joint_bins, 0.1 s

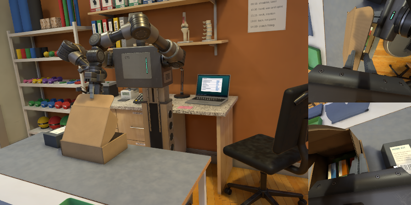R joints 107 5 -128 121 -75 -48 36, 569 -130 168, 77 -3 -64, -7 -100 -3, 2. L joints 122 -4 -112 89 -67 18 93, 548 -17 287, 24 0 -97, -97 1 -24, 26. Torso joints 745. Base. Camera 1538 858 546, -86 -46 -24, -45 89 -7

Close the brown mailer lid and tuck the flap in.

128 128 128 129 128 127 129 0 129 127 128 123 126 135 124 61 128 128 128 128
